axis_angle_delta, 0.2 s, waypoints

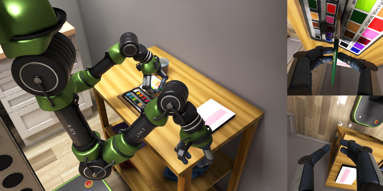R 344 -460 102, 1 0 -100, -34 94 0, 25, tips 0 -21 145, 12 21 147, -12 20 147. L 493 -117 74, -6 -46 -89, 99 7 -10, 7, tips 0 12 129, 12 -11 130, -12 -11 130. Base. Camera -32 -770 771, 43 63 -65, 79 -61 -6

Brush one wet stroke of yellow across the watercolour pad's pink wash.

right position: 0.0 0.0 0.0; thumb: 0.0 -0.1 0.0; index: 0.0 0.0 0.0; middle: 0.0 0.0 0.0
left position: 1.5 -5.7 0.4; rotation: 0.17 -0.84 -0.52 6.8; gripper: 0.0; thumb: 0.0 -0.4 -0.2; index: 0.0 0.3 -0.1; middle: 0.0 0.4 -0.2
base: 0.0 0.0 0.0
